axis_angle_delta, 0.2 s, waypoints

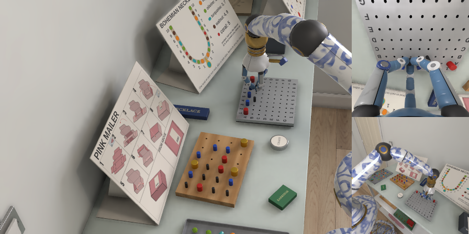R 368 -448 871, -1 -1 -100, 74 67 -1, 4, tips 0 -11 146, 7 4 146, -9 4 146. Camera 642 924 2017, 1 -74 -67, -99 7 -10

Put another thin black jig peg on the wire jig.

position: 0.0 0.1 -0.2; rotation: -0.95 -0.31 0.07 0.1; gripper: 0.0; thumb: 0.0 1.0 -0.5; index: -1.2 -0.8 -0.8; middle: 1.2 -0.8 -0.8
